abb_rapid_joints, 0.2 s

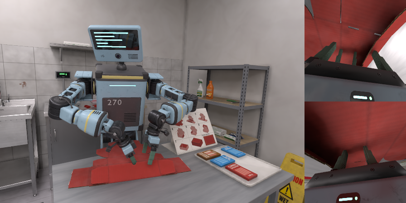R joints 92 20 -102 90 88 -49 -25, 450 22 18, -2 44 -90, -100 -5 0, 48. L joints 92 30 -92 94 85 -72 -27, 471 82 57, -4 -22 -98, 100 -1 -4, 110. Torso joints 481. Base. Camera 1286 -147 480, -94 29 -16, 29 96 3
T_ROB_R: MoveAbsJ [92.2,20.2,-102.3,90.1,87.7,-49.4,-25.2], vmax, fine, tool0;
T_ROB_R: g_MoveTo 48.4;
T_ROB_L: MoveAbsJ [91.8,29.8,-91.6,94.0,84.6,-72.0,-26.6], vmax, fine, tool0;
T_ROB_L: g_MoveTo 110.0;
Set_torso [481.2];
Set_base [0.0,0.0,0.0];

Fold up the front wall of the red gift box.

T_ROB_R: MoveAbsJ [91.0,19.3,-103.2,88.4,86.7,-48.8,-25.3], vmax, fine, tool0;
T_ROB_R: g_MoveTo 49.6;
T_ROB_L: MoveAbsJ [93.8,27.8,-91.8,90.0,87.7,-74.5,-28.6], vmax, fine, tool0;
Set_torso [480.3];
Set_base [-0.1,0.0,0.0];
